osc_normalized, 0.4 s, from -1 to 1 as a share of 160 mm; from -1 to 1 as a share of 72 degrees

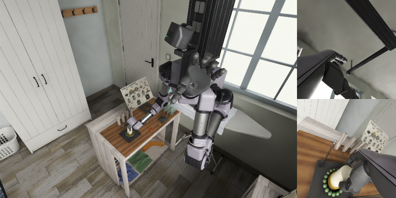R 265 -462 109, 0 0 -100, -34 -94 0, 41, tips 15 18 124, 23 74 125, 5 74 125, -12 43 56, -28 40 51. L 512 331 1127, 86 44 25, 36 -18 -92, 96, tips 15 12 123, 26 -105 124, 5 -106 125, -16 -106 122, -40 -102 103. Base. Camera 779 541 1322, -48 -64 -61, -80 60 0

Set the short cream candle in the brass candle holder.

[0.004, -0.004, -0.057, 0.000, 0.000, 0.000, 0.45, 0.006, 0.003, -0.005, 0.000, 0.000, 0.000, 0.000, 0.000, 0.000, 0.000, 0.000, 0.000, 0.000, 0.000, 0.000, 0.000, 0.000, 0.000, 0.000, 0.000, 0.000, -1.00, 0.000, 0.000, 0.000, 0.000, 0.000, 0.000, 0.000, 0.000, 0.000, 0.000, 0.000, 0.000, 0.000, 0.000, 0.000, 0.000, 0.000, 0.000]
